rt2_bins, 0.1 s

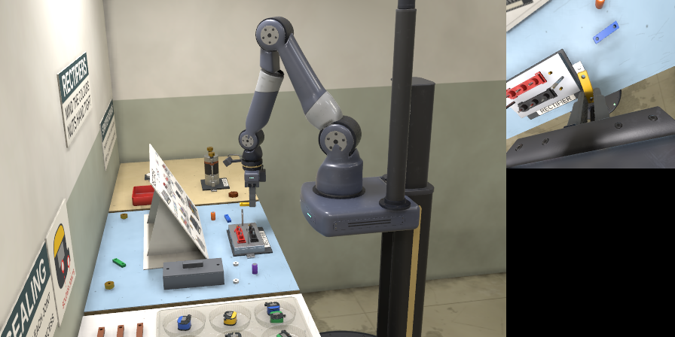R 312 -145 88, 1 -1 -100, -17 -98 1, 13. Base. Camera 562 1568 771, -14 -94 -31, -99 15 -2

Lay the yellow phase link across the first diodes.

0 131 144 134 128 127 132 255 128 128 128
